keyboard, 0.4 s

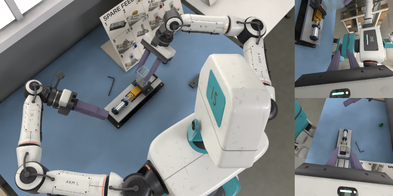R 25 1026 529, -38 83 -40, -73 0 68, 40. L -120 991 338, 91 34 -22, 34 -94 -7, 30. Base. Camera 1197, 4 92 38, 100 -4 0

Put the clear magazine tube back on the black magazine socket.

R> f8 x10
